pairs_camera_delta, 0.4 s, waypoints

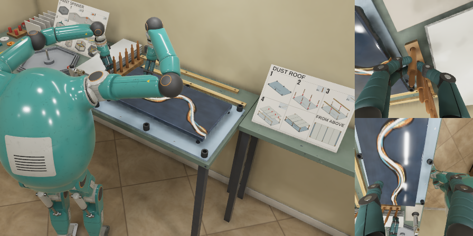R -104 -201 1553, -3 76 65, -41 58 -70, 126, tips 0 -75 146, 12 74 147, -12 74 147. L -384 -282 1874, 7 71 70, -58 -55 61, 8, tips 0 13 144, 12 -12 146, -12 -13 146. Base. Camera 2000, 3 -76 -65

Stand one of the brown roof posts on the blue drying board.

R: index index_x=+0 index_y=+0 index_z=+0 middle middle_x=+0 middle_y=-1 middle_z=+0 | L: position x=+0 y=-9 z=-8 grip=-8 thumb thumb_x=+0 thumb_y=-7 thumb_z=-3 index index_x=+0 index_y=+4 index_z=-1 middle middle_x=+0 middle_y=+6 middle_z=-2
